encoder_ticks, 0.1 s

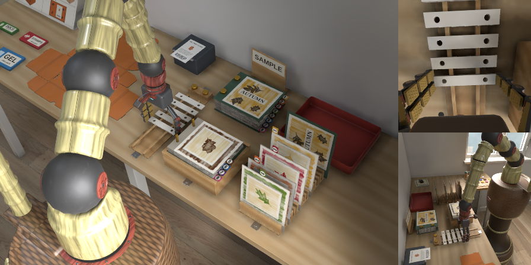R joints -28 60 -5 107 0 18 29, 538 271 798, 0 0 -100, -2 -100 0, 119. Torso joints 322. Base. Camera -253 -620 2075, 49 45 -75, 61 -79 -8
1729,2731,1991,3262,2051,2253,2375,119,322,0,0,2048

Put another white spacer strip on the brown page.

1731,2724,1991,3266,2059,2254,2364,109,322,0,0,2048
